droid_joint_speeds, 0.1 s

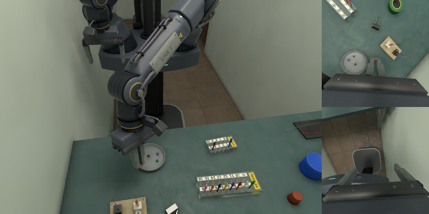R joints 88 -57 79 139 44 58 -39, 260 -165 187, 0 0 -100, 0 -100 0, 110. L joints -19 74 15 52 -51 57 -86, 651 -48 97, 29 4 -95, 68 -71 18, 7. Torso joints 553. Camera 936 -3 599, -70 5 -71, 7 100 0

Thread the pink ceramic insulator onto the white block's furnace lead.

[0.00, 0.00, 0.00, 0.00, 0.00, 0.00, 0.00, 0.00, -0.26, -0.01, -0.31, 0.11, -0.43, -0.17, 0.08, 0.96, 0.000]
